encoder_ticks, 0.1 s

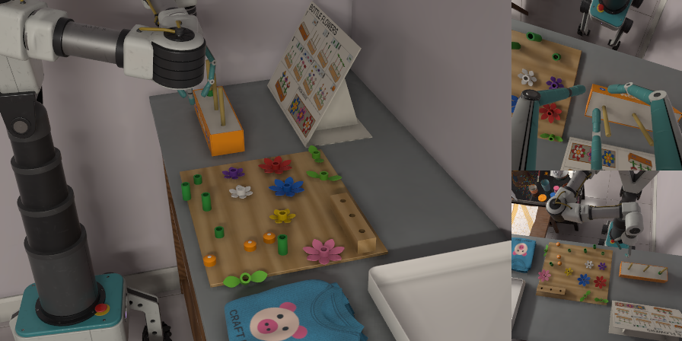R joints 80 24 -84 127 83 -97 20, 409 40 985, 1 2 -100, 14 99 2, 43, tips 0 -28 199, 24 14 200, -24 14 200. Torso joints 409. Base. Camera 401 -1555 1709, 8 85 -52, 99 -13 -5
2959,2321,1095,3497,2987,950,2279,43,0,-28,199,24,14,200,-24,14,200,409,0,0,2048

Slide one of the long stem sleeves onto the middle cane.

2930,2434,1079,3574,2959,964,2216,44,0,-28,199,24,13,200,-25,14,200,409,0,0,2048
